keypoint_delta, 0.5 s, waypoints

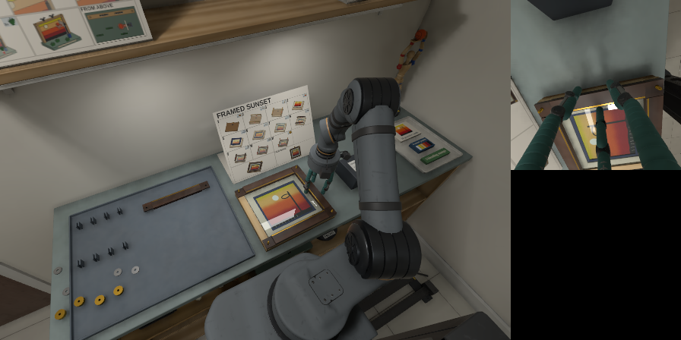R 232 783 562, 0 100 1, 84 0 -55, 59. Base. Head -26 50. Camera 825, 0 77 64, 100 0 0

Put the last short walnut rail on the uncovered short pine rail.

R484469500500501499500501499 B500501500 E500500
